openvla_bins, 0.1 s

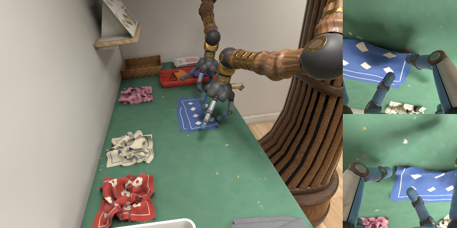R 188 -149 1315, -10 90 43, -58 30 -76, 50, tips 0 -35 179, 144 -1 159, 0 35 179, -146 0 157. L 198 6 1076, -13 83 54, 88 35 -32, 39, tips 0 29 179, 146 0 157, 0 -29 179, -146 0 157. Base. Camera 644, -10 -84 -52

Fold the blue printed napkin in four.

126 122 127 126 126 120 66 128 128 128 128 128 128 128 128 128 128 128 128 124 125 127 132 124 120 51 128 128 128 128 128 128 128 128 128 128 128 128 128 128 128
